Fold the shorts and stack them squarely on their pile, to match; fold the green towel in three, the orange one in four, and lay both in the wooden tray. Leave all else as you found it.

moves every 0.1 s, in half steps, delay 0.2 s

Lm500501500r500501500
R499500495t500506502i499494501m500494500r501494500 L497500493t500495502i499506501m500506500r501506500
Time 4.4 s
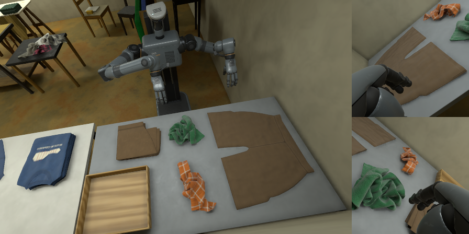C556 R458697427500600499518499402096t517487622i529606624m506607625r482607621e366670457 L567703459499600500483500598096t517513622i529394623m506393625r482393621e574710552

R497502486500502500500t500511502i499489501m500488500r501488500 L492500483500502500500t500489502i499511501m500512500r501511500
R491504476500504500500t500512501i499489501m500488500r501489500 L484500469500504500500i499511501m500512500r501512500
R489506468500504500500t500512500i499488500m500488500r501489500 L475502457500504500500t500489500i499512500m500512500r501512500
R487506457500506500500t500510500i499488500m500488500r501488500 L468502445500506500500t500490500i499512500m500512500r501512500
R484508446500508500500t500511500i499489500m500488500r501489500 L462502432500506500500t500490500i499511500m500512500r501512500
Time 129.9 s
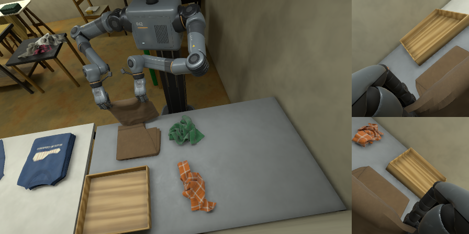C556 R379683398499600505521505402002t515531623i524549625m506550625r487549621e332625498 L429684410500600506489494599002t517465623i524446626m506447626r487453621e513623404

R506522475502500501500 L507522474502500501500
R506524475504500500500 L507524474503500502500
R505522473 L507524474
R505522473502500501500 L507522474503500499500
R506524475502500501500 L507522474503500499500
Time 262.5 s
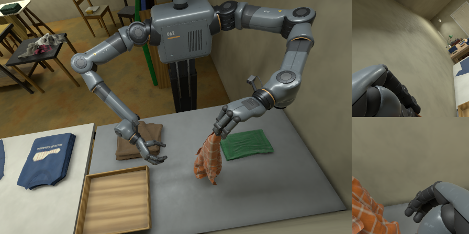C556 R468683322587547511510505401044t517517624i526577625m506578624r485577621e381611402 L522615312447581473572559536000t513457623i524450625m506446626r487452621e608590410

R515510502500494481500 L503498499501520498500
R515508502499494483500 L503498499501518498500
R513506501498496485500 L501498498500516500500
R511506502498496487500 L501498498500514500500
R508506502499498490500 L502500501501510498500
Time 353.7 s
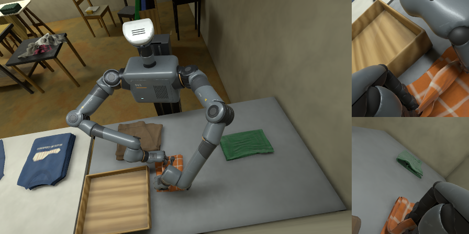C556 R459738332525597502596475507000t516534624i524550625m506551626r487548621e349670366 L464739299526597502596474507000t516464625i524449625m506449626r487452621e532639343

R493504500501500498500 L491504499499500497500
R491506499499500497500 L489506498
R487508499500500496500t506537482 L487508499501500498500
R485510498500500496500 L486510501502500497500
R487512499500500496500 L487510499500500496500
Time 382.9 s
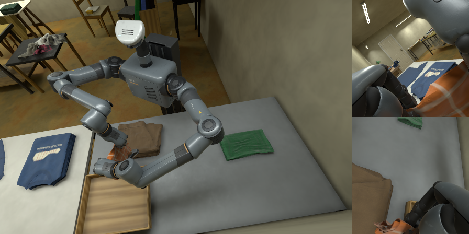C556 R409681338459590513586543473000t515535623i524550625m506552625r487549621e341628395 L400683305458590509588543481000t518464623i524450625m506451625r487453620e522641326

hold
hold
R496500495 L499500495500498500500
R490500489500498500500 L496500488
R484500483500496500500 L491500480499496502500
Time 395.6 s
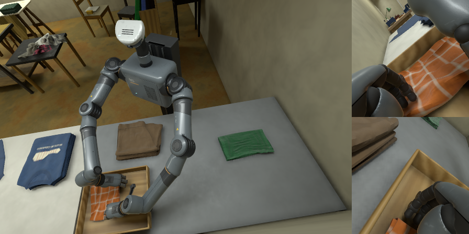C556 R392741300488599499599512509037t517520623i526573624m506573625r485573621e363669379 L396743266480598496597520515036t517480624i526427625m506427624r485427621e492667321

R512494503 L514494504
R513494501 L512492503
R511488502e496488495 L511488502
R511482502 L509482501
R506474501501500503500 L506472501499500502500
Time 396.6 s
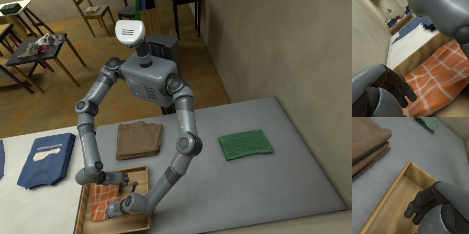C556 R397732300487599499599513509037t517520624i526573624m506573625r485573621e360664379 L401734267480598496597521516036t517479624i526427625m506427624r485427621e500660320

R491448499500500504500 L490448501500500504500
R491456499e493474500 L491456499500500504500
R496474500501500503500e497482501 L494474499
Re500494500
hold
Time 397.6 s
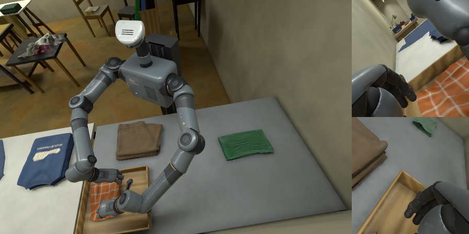C556 R395717300483598499598518509038t517520624i526574624m506574625r485574621e357657379 L399719267475597496596525516037t517480624i526427625m506426624r485426621e502653319

R497492505498518499500r500501500 L514492499501494498500
R499490506498524499500 L518490502501494498500
R501488510499528497500 L522486502501494498500
R501488510498530496500e469488521 L524488503502494497500
R500490507498530496500 L523488500500492496500
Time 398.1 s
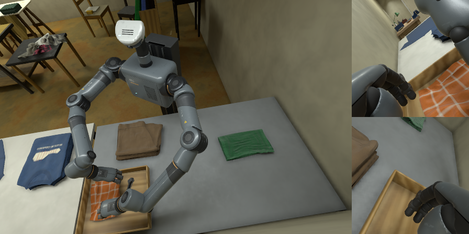C556 R395716301484599500599516494044t517517623i526577624m506577625r485577621e351656383 L402717266476597495595524519043t517483624i526423625m506423624r485423621e505650320

R500490507498530496500 L523488500499492497500
R500488507499530497500 L523488500501494498500
R500490507499530497500 L523488500502494497500
R503490507498530496500 L523490500502494497500
R503490507498530496500 L522488499501492498500
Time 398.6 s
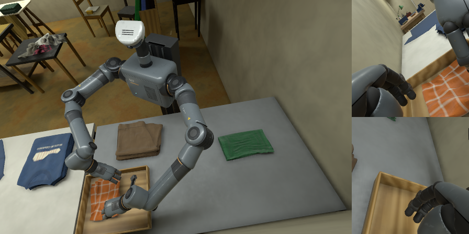C556 R395713304487599502594513469044t517516623i526577624m506577625r485577621e344654389 L408714267479598494594522525044t517483624i526423625m506423624r485423621e511644321

R501490505499530497500 L522490499502492497500
R502492504499530497500 L523490497502494497500
R504492505498528499500e486482515 L523492500501494498500
R505492503497528498500 L524492498499492497500
R503492502498530496500 L523492500500492496500
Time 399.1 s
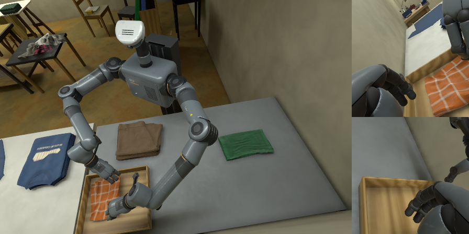C556 R396710305492600505580509441044t517516623i526577624m506577625r485577621e339651394 L415711266482598495593518532044t517483624i526423625m506423624r485423621e514639323

R502494504499530497500 L522490499502494497500
R502494504499530497500 L520494498502494497500
R506494501498530496500 L523496497501492498500
R506496501497530498500 L522496499501492498500
R506496501498530499500 L522496499502494497500
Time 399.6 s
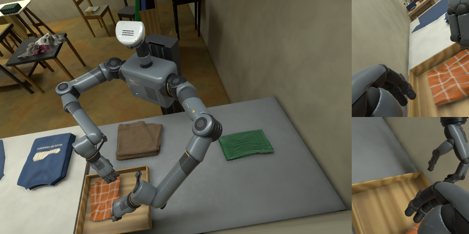C556 R397708306496600505561507421044t517516623i526577624m506577625r485577621e336648398 L422709266486599494591515539044t517483624i526423625m506423624r485423621e518635325

R506496501500530500500 L523494497502494497500
R507498500499530502500 L523496497502494497500
R510498499497530501500 L521498496502494497500
R510496499498530499500 L521496496502492497500
R510496499500530500500 L522496499502492497500
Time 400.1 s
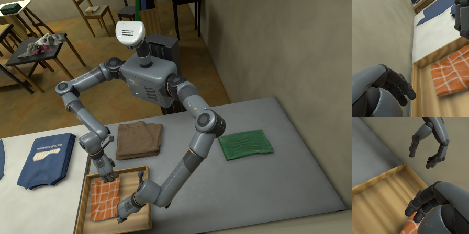C556 R399707306498600504536505407044t517516623i526577624m506577625r485577621e336648398 L428708265488599495589513545044t517483624i526423625m506423624r485423621e520632327

R512496500499530502500e510498483 L522496499502494497500
R514498499497530501500e511498481 L523498497502494497500
R514498497497530501500 L522496495502494497500
R515498498499530502500 L521498496502494497500
R515496495499530502500 L521498496502492497500
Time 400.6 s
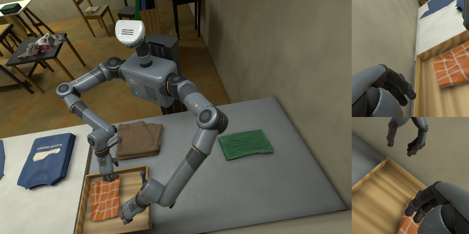C556 R402706306499600503508503400044t517516623i526577624m506577625r485577621e338649395 L434707264492600496586509551044t517483624i526423625m506423624r485423621e522628329

R516496496497530501500 L521496496502492497500
R516496496498528499500 L521496496502494497500
R518498494498528499500 L521498496502494497500
R518498494499530502500 L522500495502492497500
R519498495499530502500 L520498494501494498500
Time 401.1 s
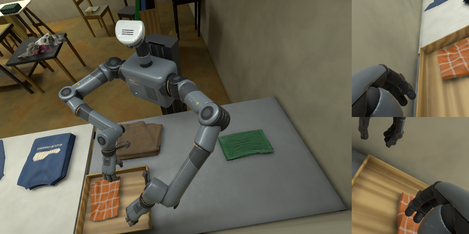C556 R406706305500600502482502402044t517516623i526577624m506577625r485577621e343650390 L439707263495600497583506556044t517483624i526423625m506423624r485423621e524625331

R520498494499530502500 L520498494502494497500
R520498494497528501500e536498473 L521498496502494497500
R518498494497524501500e530498478 L518498497502494497500
R513500494500522500500e529502480 L513500498501494498500
R511502497500516500500e520500486 L510500499501496498500
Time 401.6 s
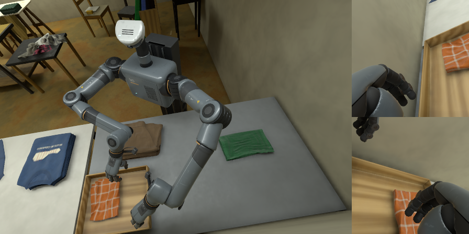C556 R411705303500600501453501412044t517516623i526577624m506577625r485577621e351651383 L446706262498600499579502562044t517483624i526423625m506423624r485423621e525623332

R507498497499510502500e515498491 L507498497e499494502
R503500499500506500500 L504500498
hold
hold
hold
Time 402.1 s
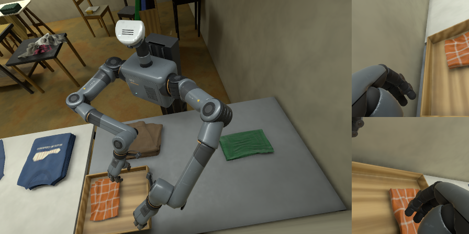C556 R414705302500600500441500419044t517516623i526577624m506577625r485577621e356651379 L448706261499600500577501564044t517483624i526423625m506423624r485423621e525622332

B500500501
B500500505
B500500513
B500500522
R504500500 L504500500 B500500532
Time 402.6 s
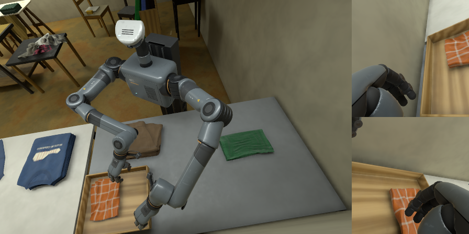C556 R415705302501600500442501419044t517516623i526577624m506577625r485577621e357652379 L450706261500600500576501564044t517483624i526423625m506423624r485423621e526622333

B500500540
R504498500 L504500500 B500500548
L503500502500498500500 B500500554
B500500560
R502500501 B500500565
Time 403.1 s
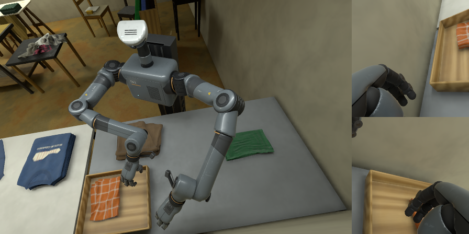C556 R435705298501600500454501411044t517516623i526577624m506577625r485577621e365652367 L475707262500600500566500575044t517483624i526423625m506423624r485423621e538622343

L502498501 B500500570
B500500575
B500500579
R502498501499498502500 B500500582
B500500583
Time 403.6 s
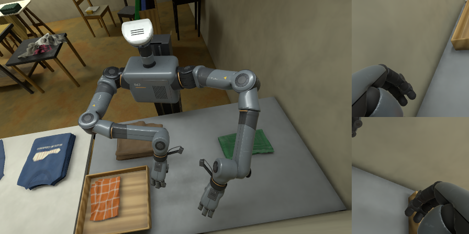C556 R471705298500600501478501402044t517516623i526577624m506577625r485577621e385652348 L519706274500600500544500590044t517483624i526423625m506423624r485423621e559622367

R499500502500500500500 B500500582
B500500581
B500500580
B500500577
B500500573
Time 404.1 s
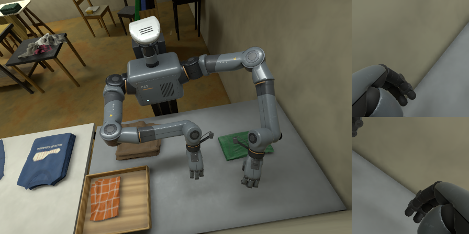C556 R513705310500600500510500400044t517516623i526577624m506577625r485577621e415652331 L566706302500600500515500599044t517483624i526423625m506423624r485423621e575622403

B500500568
B500500563
B500500557
L498500499 B500500550
R498498499 B500500542
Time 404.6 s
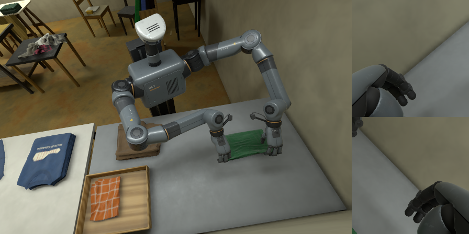C556 R541705328500600500533500406044t517516623i526577624m506577625r485577621e445652325 L594706334500600499491501600044t517483624i526423625m506423624r485423621e579622437

B500500533
R498500496 L498498496 B500500525
B500500516
R497500498 L498500496500502500500 B500500508
hold
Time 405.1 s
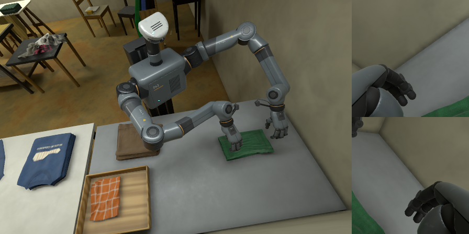C556 R557705343500600500548500412044t517516623i526577624m506577625r485577621e462652325 L609706357500600499475501597044t517483624i526423625m506423624r485423621e578622456

hold
hold
hold
R501504498 L499504497
R500510496 L501510494
R501518494502502501500 L503518488502500501500
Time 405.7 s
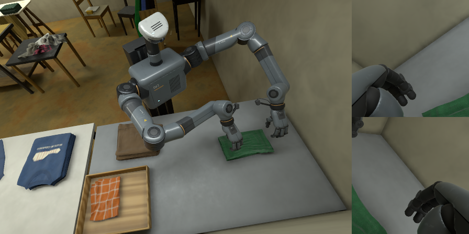C556 R557705344500600500548500413044t517516623i526577624m506577625r485577621e463652325 L609706358500600499475501597044t517483624i526423625m506423624r485423621e577623457

R504524490 L503524483
R506532490502502501500 L503532480504500500500
R506536490502504501500 L503536480
R505538489504504500500 L504538482503500499500
R505538489 L506538483503500499500
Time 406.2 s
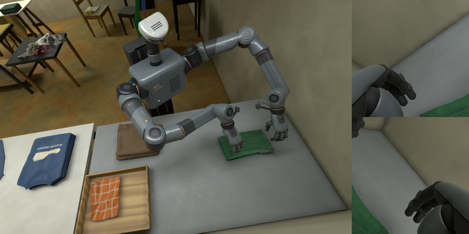C556 R558711342499600501547502412044t517516623i526577624m506577625r485577621e463654326 L610712354499600501475499597044t517483624i526423625m506423624r485423621e579625452

R506538490502502501500 L504538482504500500500
R508538491502504501500 L503538483
R508540491502506501500e508514510 L504540486502504501500
R507540493502508501500e510512511 L505540489503508499500
R507540493503508502500 L504540490503510499500
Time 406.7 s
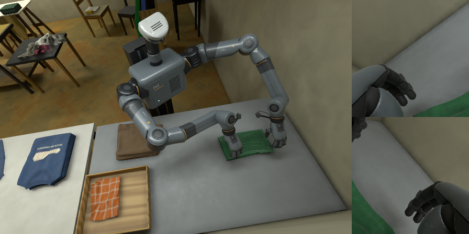C556 R560721339498600504544505410044t517516623i526577624m506577625r485577621e465660327 L611723349499600505476495597044t517483624i526423625m506423624r485423621e580631443

R507540493504510500500 L504540490503512499500
R506536494503508499500 L504536493503510499500
R507528497500506500500 L502530492502508501500
R505520496500506500500 L500520496502506501500
R503516499 L501514498
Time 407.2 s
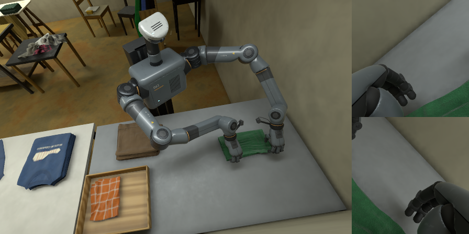C556 R562732337497600508537508407044t517516623i526577624m506577625r485577621e468665331 L612734346499600508485492599044t517483624i526423625m506423624r485423621e581641438

L500508500
L500502500
hold
hold
hold
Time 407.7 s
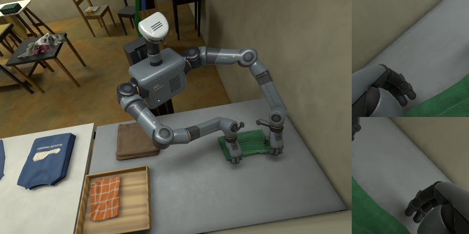C556 R563736337497600508535508407044t517516623i526577624m506577625r485577621e469667332 L612737346499600508487491599044t517483624i526423625m506423624r485423621e581645437

hold
R501502498 L500502500
R502504497 L501504498
R504508498 L502508497
R504510498 L502510497500502500500
R504514498 L502514497
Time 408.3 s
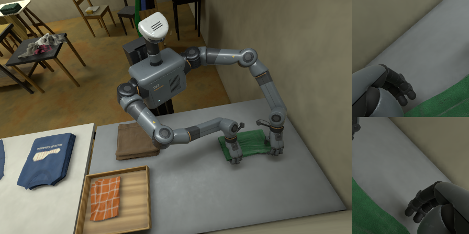C556 R563736336497600508535508407044t517516623i526577624m506577625r485577621e469667333 L612738345499600508487492599044t517483624i526423625m506423624r485423621e581645436

R504514498500502500500 L502516497498500499500
R501516498 L499516497
R500516500 L500516500
R499514502 L500514500
R499512502 L500510500
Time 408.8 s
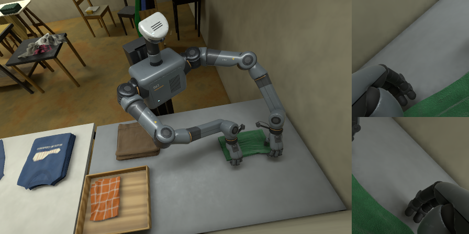C556 R564740336497600508534508406044t517516623i526577624m506577625r485577621e470669334 L613742345499600508488492599044t517483624i526423625m506423624r485423621e581648435

R500510500 L500508500
R500506500 L500506500
hold
R498500499
L497500501
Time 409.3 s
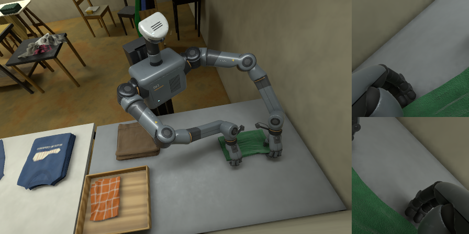C556 R564743336497600508534508406044t517516623i526577624m506577625r485577621e470671335 L613744345499600508488492599044t517483624i526423625m506423624r485423621e580651434

hold
R500500500 L500500500
R500502500 L500502500
R499506502 L500506500
R499506502 L500506500
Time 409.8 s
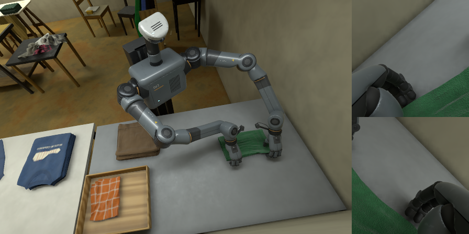C556 R564743336497600508534508406044t517516623i526577624m506577625r485577621e470671335 L613744345499600508488492599044t517483624i526423625m506423624r485423621e581651435

R500506500 L500506500
R500506500 L499506502
R499508502 L499506502
Rt499500500 L502506501
R500504500 L502506501
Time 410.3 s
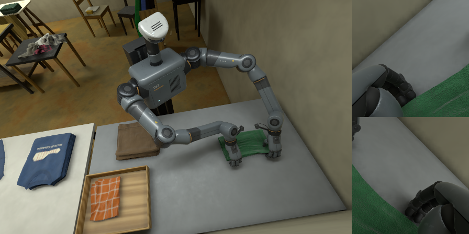C556 R564744336497600508534508406044t517516623i526577624m506577625r485577621e470671336 L613746345499600508488492599044t517483624i526423625m506423624r485423621e580652434

R500506500 L499506502t499501500
L500506500
L502506501
hold
hold
R499506502t500505500i500495500m500495500r500495500 L501506503t500495500i500505500m500505500r500505500
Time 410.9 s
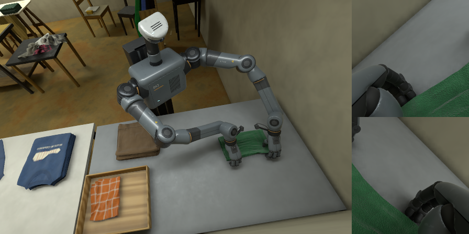C556 R564745336498600508534508406044t517517623i526577624m506577625r485577621e470672336 L613747345499600508488492599044t517483624i526423625m506423624r485423621e580653434

R498508503502500501500 L500506504503500499500
R497506505503500502500m500495500r500495500 L500506507i500505500m500505500
R498506503503500502500t500504500i500496500m500495500r500495500 L500508504503500499500t500496500i500505500m500505500r500504500
R498508503t500503500i500496500m500495500r500495500 L501508505503500502500t500496500i500505500m500505500r500504500
R498506503502498501500t500503500i500496500m500495500r500495500 L501506505t500496500i500505500m500505500r500504500
R497506505503498502500t500503500i500496500m500495500r500495500 L501506505503500499500t500496500i500505500m500505500r500504500
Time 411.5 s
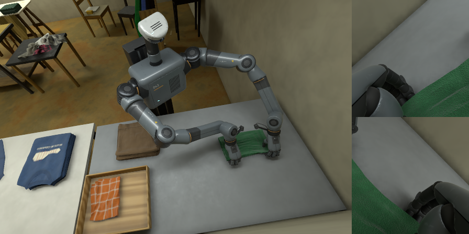C556 R564745337497599510533511406034t517521623i526572624m506571625r485571621e470672336 L612747346500600510487490599033t517479623i526430625m506429624r485428621e580652434

R497508505503500502500t500503500i500496500m500494500r500495500 L500506504504500500500t500496500i500505500m500505500r500504500
R498508503503500502500t500503500i500496500m500494499r500495500 L500506504504502500500t500496500i499505500m500505500r500504500
R498508503505500503500t500503500i500495500m500494499r500495500 L501508505504502500500t500496500i499506500m500505500r500504500
R497506505507500504500t500503501i500495500m500495500r500495500 L500508507506500501500t500495500i499506500m500505500r500504500
R497506505507500504500t500503500i500495500m500495500r500495500 L499508506506500501500t500495500i499506500m500506500r500504500
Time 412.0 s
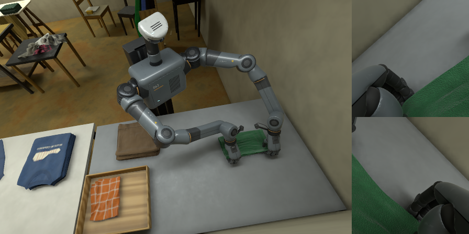C556 R563745338496599513534514407021t517526623i525566625m506562625r486563621e470672336 L612747347499599513488487598021t517474624i525437625m506437625r486435621e580651433

R497508505505500503500t500503500i500495500m500495500r500495500 L500508504506500501500t500495500i499507500m500506500r500504500
R497508505505500503500t500504500i499494500m500494500r500495500 L501508505509500501500t500494500i499507499m500506499r500504500
R497506505i499494500m500494500r500494500 L500508507509500501500t500498500i499508499m500507499r500505500
R498506503502500501500t500505500i499493499m500494499r501494500 Lt500498499i499508498m500507499r500505500
R500508504t500501500i499492499m500493499r501494500 L501508505i500503499m500508499r500505500
